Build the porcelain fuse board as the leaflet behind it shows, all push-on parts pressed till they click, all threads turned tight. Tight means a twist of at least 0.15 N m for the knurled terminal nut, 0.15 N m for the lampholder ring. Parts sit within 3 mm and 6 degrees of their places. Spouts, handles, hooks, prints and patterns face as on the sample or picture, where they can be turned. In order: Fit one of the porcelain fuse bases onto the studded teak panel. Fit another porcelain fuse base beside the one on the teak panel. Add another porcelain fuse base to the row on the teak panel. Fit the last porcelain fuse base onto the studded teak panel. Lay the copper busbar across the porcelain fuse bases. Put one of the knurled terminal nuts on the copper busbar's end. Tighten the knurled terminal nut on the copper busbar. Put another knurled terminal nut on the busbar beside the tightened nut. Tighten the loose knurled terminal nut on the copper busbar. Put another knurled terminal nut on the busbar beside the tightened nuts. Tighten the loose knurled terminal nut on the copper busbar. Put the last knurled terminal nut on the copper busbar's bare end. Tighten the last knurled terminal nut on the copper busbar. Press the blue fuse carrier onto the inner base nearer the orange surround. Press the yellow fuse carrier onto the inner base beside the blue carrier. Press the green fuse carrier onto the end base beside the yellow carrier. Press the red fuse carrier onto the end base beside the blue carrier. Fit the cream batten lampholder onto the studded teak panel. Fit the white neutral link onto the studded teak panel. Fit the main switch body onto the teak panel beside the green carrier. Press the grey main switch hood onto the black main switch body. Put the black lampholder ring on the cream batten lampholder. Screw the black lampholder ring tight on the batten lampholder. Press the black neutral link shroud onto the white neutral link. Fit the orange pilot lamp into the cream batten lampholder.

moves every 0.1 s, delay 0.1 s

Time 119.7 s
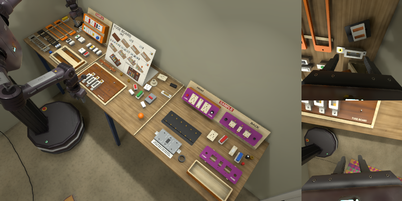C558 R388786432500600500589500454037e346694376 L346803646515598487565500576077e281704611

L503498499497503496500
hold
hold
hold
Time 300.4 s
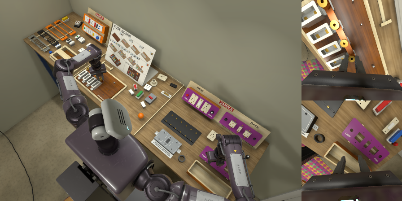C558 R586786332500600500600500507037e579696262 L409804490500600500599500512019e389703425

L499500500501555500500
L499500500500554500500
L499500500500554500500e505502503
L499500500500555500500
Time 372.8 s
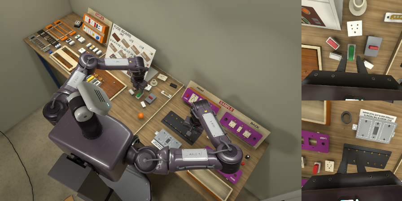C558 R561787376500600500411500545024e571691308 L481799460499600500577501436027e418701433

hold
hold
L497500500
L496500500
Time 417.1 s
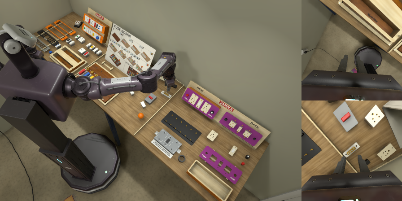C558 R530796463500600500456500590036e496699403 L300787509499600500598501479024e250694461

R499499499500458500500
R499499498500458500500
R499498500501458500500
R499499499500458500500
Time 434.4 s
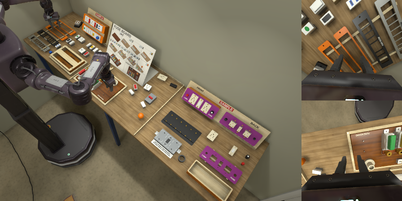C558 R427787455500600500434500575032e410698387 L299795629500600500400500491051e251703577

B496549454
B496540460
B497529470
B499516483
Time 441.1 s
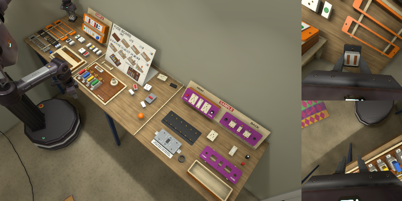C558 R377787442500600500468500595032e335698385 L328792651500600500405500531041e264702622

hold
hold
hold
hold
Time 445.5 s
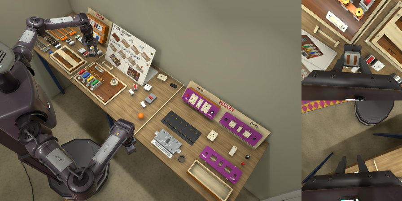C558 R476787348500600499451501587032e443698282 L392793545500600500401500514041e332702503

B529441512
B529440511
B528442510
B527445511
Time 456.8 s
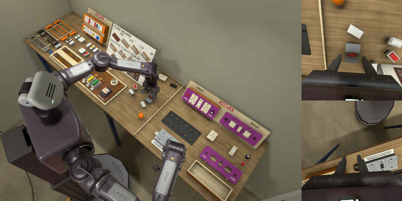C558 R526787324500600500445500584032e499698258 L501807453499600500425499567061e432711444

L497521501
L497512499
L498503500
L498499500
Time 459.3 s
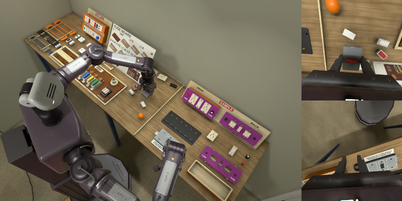C558 R526787324500600500445500584032e499698258 L491793455500600501426500567051e420702456

L440498509e449495530
L440500508e449497524
L441500507e448499519
L441500508e449499513
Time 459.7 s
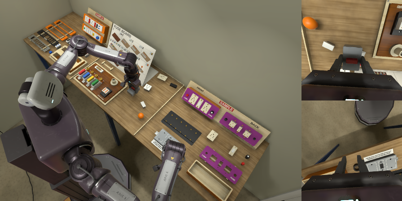C558 R526787324500600500445500584032e499698258 L465793458500600500426500567051e395700468

L441500508
L441500508
L441500508
L442500509500499500500
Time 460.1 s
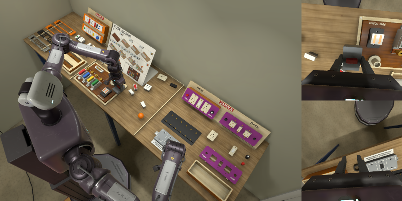C558 R526787324500600500445500584032e499698258 L440793462500600500426500567051e370701470

L447504508
L456509506
L472515503
L487517501
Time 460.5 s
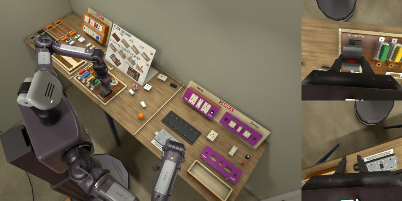C558 R525787324500600500445500584032e499698258 L421797465500600500425500567051e352703466

L496511501
hold
hold
hold
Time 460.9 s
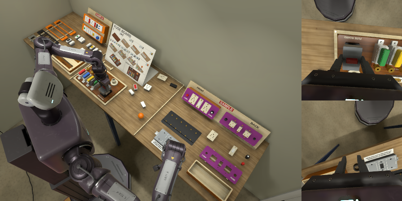C558 R526787324500600500445500584032e499698258 L420800465500600500425500567051e352703466

L499499499
L500500499
L501500499
L501499499
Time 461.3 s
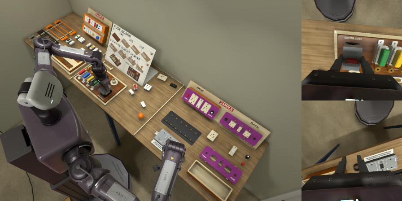C558 R526787324500600500445500584032e499698258 L420800465500600500425500567051e352703466

hold
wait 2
L499500499
L499502499
L499505499
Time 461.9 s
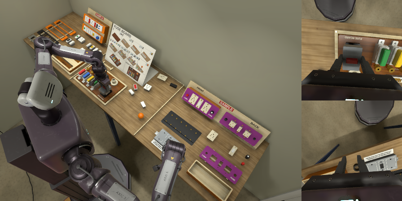C558 R526787324500600500445500584032e499698258 L420800465500600500425500567051e352703466

L499506499
L499504499
hold
hold
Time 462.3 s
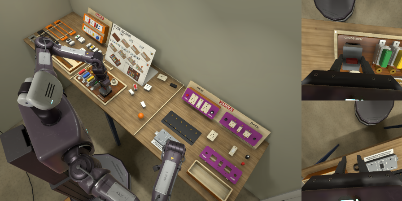C558 R526787324500600500445500584032e499698258 L420802465500600500425500567051e353704467

hold
L499500499
L499497499
hold
L499498500
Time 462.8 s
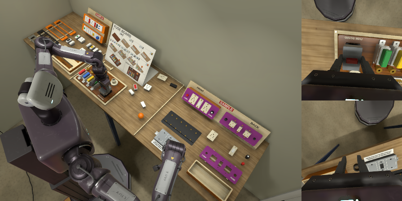C558 R526787324500600500445500584032e499698258 L420801465500600500425500567051e352704467

L499501500
L500504500
hold
hold
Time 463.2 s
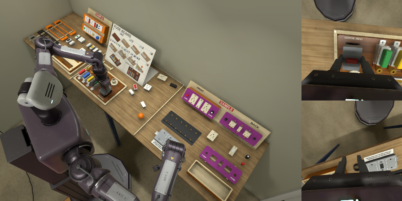C558 R526787324500600500445500584032e499698258 L421803465500600500425500567051e353704467

L499500499
hold
L499500499
L499503499
L500506499
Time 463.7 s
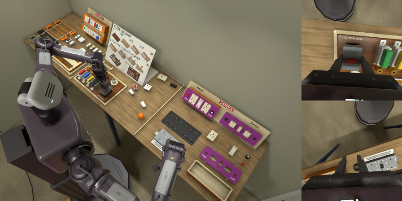C558 R526787324500600500445500584032e499698258 L420803465500600500425500567051e353704467

L500508499
L499508499
L499509498
L499509498e506500502
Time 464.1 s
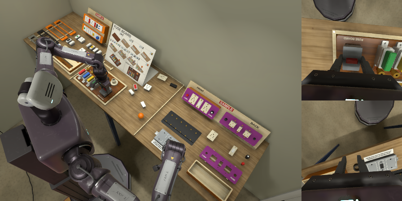C558 R526787324500600500445500584032e499698258 L420806465500600500425500567051e354704467

L498513497e506500502
L498516496
hold
L498515496
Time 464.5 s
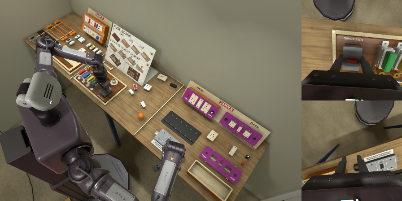C558 R525787324500600500445500584032e500698259 L420806465500600501425499566051e355704467

L499508498
L500501499
L500499500
hold
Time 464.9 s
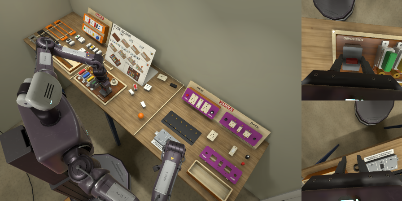C558 R526787324500600500445500584032e499698259 L420806465500600501425500566051e354704467

hold
hold
hold
L501498499
hold
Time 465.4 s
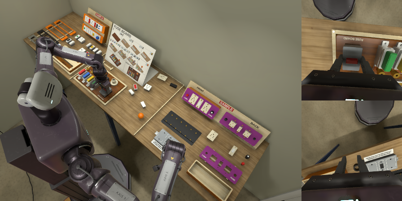C558 R526787324500600500445500584032e499698258 L420806465500600501425500566051e354704467

hold
L501499499499501500510
L501499499499501500507
hold
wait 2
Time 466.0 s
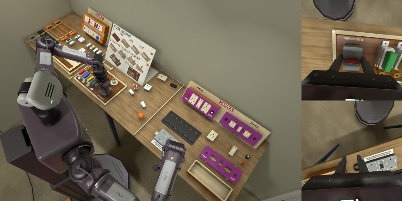C558 R526787324500600500445500584032e499698258 L421806465500600500426500567061e354704467

hold
hold
hold
hold
R511504510500489500520 L499484500
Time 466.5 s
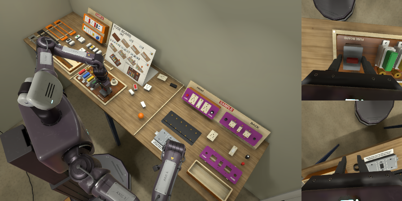C558 R526787324500600500445500584032e499698258 L421806465500600500426500567058e354704467

R524509521500476500500 L500469500500502500500
R534514531500465500500 L505467501500514500500
R539517536500460500500 L510473503500527501500
R536521534500463500500e519501550 L515481504500537501500
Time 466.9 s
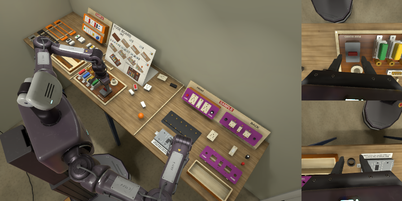C558 R539793336499600499413500549052e508698275 L423793466500600500441500581058e353702467

R529524527501470499500e513503543 L517486503500541500500
R517525515501482499500 L516488502500542500500
R506522504500492499500 L514489502500540500500
R500513499 L511491501500532500500
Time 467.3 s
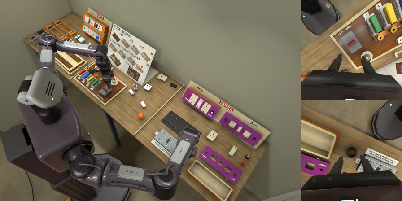C558 R548802344499600499402500522052e511699287 L430789467499600500492500600058e358699468

L508493501501521500500
R499500499 L504496500500511500500
hold
hold
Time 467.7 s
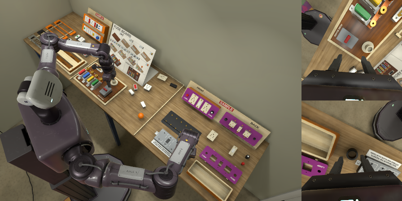C558 R548804344500600500402500521052e512701289 L433787468499600500520501598058e362698469

hold
R498510500
R498521501501500500500
R498524500
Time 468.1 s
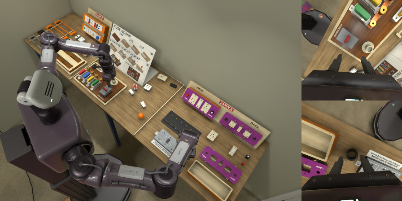C558 R548809345500600500402500521052e512703290 L433787468499600500519500598058e362698469

R499520500
R499512499
hold
hold
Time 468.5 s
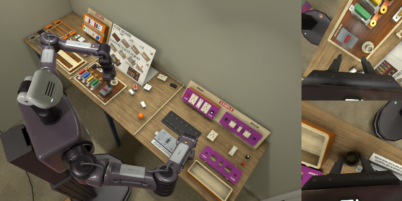C558 R548815345500600500402500521052e512706292 L433787468499600500519501598058e362698469

R499499499500500500460
R499499499500500500460
R499499499500500500460
hold
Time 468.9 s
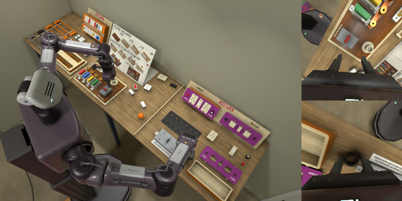C558 R548815345500600500402500521048e512706291 L433787468499600500519500598058e362698469

R499499499500500500460
R499500499500500500490
R499500500500500500490
R499499500500500500490
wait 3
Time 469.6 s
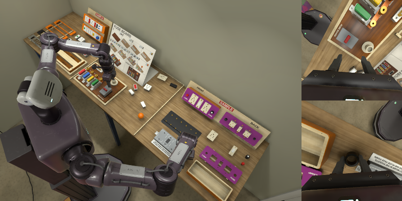C558 R548815345500600500402500521042e512706292 L433787468499600500519500598058e362698469

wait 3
R499489499
R499477499
R499470499
R498468501500499500500
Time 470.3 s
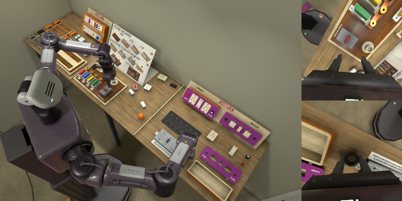C558 R548808345500600500402500521042e512703289 L433787468499600500519501598058e362698469

R492466509500492500500
R484467520500483500500
R474478533499473500500
R467492542499466500500
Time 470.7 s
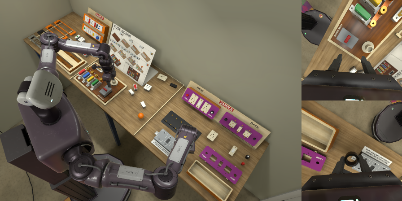C558 R543795351500600501400500503042e512696291 L433787468499600500519500598058e362698469

R464499546500462500500e502493538
R464499547501461500500
R465499545500463500500
R466500541500466501500
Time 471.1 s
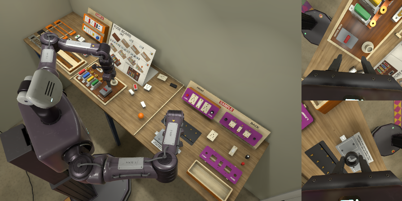C558 R528794372500600500415500448042e512694308 L433787468499600500519501598058e362698469

R474500531500473501500
R483499521501481500500
R491499509501491500500
R497499501
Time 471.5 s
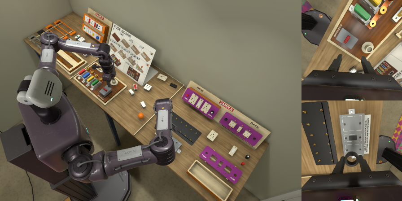C558 R518794385500600500439500421042e510693317 L433787468499600500519501598058e362698469

hold
hold
R500500499500500500500
hold
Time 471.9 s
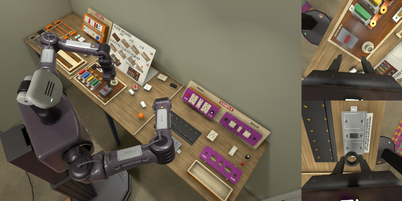C558 R518794384500600500439500421042e510693317 L433787468499600500519500598058e362698469

B501501504
B502503515
B504505532
B507508547
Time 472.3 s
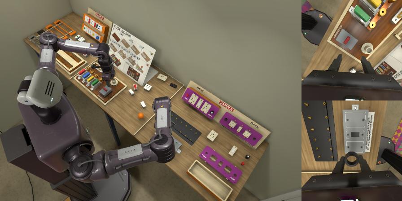C558 R517794389500600500441500419042e511693324 L429786470499600500516500599058e356698469

L498501501500500499500 B509510558
B509511565
B509511568
B509511565
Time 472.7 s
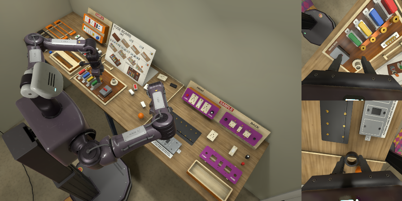C558 R508794413500600500455500411042e513693346 L409787480500600500501500600058e339698467

B508510558
B506508548
B505506534
B503503517
